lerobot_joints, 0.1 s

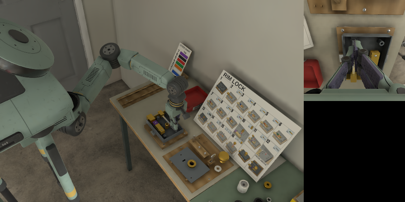R joints -29 106 86 109 74 88 15, 636 -216 70, 0 -1 -100, -100 10 0, 0. Torso joints 545. Base. Camera 21 -814 1106, 43 55 -72, 77 -63 -1
{"j1.pos": -28.7, "j2.pos": 105.9, "j3.pos": 85.7, "j4.pos": 109.4, "j5.pos": 73.6, "j6.pos": 88.4, "j7.pos": 14.6, "grip.pos": 0, "t1.pos": 544.9, "forward.pos": 0.0, "left.pos": 0.0, "turn_left.pos": 0.0}

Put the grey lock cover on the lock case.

{"j1.pos": -25.4, "j2.pos": 107.0, "j3.pos": 85.0, "j4.pos": 108.0, "j5.pos": 72.3, "j6.pos": 89.0, "j7.pos": 12.5, "grip.pos": 33, "t1.pos": 545.1, "forward.pos": 0.1, "left.pos": 0.0, "turn_left.pos": 0.0}
